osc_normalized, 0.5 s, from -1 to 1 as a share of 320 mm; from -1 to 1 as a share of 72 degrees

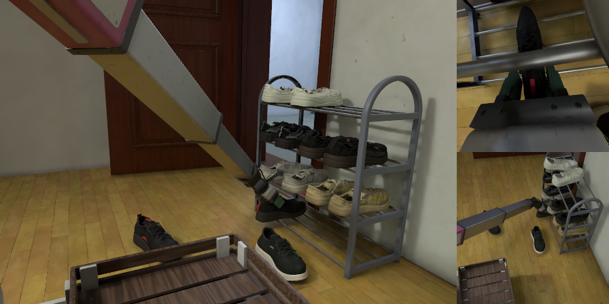R 890 776 115, 72 -1 -69, 0 -100 2, 45. Camera 129 -319 640, 42 88 -23, 90 -43 1

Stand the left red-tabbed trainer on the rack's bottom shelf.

[0.030, 0.001, -0.022, -0.002, 0.004, 0.000, -0.99]
